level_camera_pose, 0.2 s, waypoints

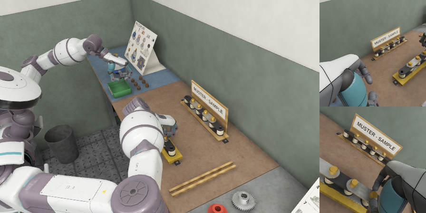R -52 784 838, 0 100 -1, 91 1 41, 11, tips 24 35 133, 27 77 135, 9 55 79. L -278 668 1209, 5 97 -25, -98 0 -17, 11, tips 24 -36 133, 26 -80 135, 9 -54 93. Base. Camera 1693, -6 58 81, 99 10 0
R487696460500600499591501541011t500500500i500500500m500500500 L430667552505597475402500483011t500500500i500500500m500500500 B500500500

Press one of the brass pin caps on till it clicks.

R487696460500600499591501541012i499502500m500500505
